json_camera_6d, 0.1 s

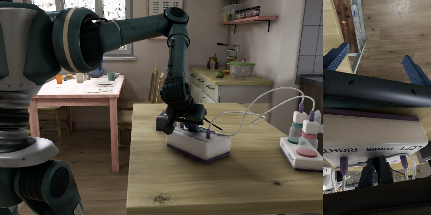R 105 69 929, 32 55 77, -89 -11 45, 12. L -317 -174 1204, -1 97 24, -98 -5 19, 110. Base. Camera 374, 1 -97 -24
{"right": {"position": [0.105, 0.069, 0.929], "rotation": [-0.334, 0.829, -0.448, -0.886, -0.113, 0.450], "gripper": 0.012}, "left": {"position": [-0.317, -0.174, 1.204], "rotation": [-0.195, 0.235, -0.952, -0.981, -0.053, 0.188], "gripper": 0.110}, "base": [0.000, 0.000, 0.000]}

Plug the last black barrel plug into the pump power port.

{"right": {"position": [0.105, 0.081, 0.932], "rotation": [-0.351, 0.809, -0.472, -0.886, -0.123, 0.448], "gripper": 0.000}, "left": {"position": [-0.315, -0.174, 1.204], "rotation": [-0.195, 0.234, -0.952, -0.981, -0.055, 0.187], "gripper": 0.110}, "base": [0.000, 0.000, 0.000]}
